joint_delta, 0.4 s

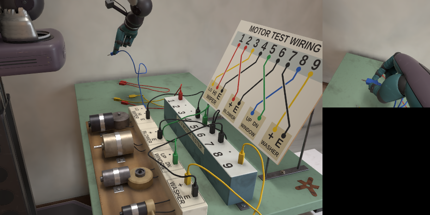R joints -11 37 -1 116 -121 -53 71, 350 199 200, -39 7 -92, 16 99 0, 0, tips 17 38 123, 16 58 124, 6 45 62, -10 43 56, -22 42 51. Torso joints 799. Base. Camera 148 -930 489, 30 85 -43, 94 -33 0

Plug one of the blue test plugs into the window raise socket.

R533320436526410440514500t504538479i508463477m500500500r500500500l500500500 B500500500
